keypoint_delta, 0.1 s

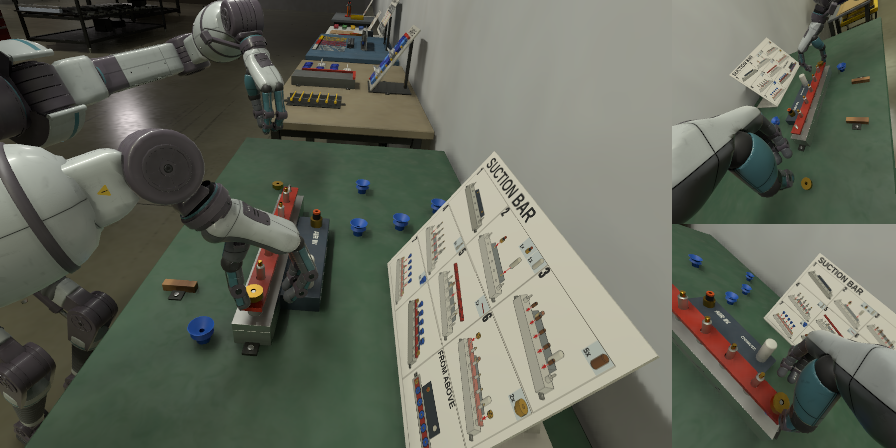R -82 409 438, 0 100 -1, 98 1 22, 49, tips 6 19 152, 34 88 154, 9 88 154. L -159 312 932, 0 100 1, -66 -1 75, 18, tips 21 -39 153, 34 -77 155, 9 -77 154. Base. Camera 497, 3 54 84, 100 -5 0

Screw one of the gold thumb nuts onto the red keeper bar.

R506497522506500505492500500t525508502i500500500m499499500 L500500502497500503503500497t500500500i500500500m500500500
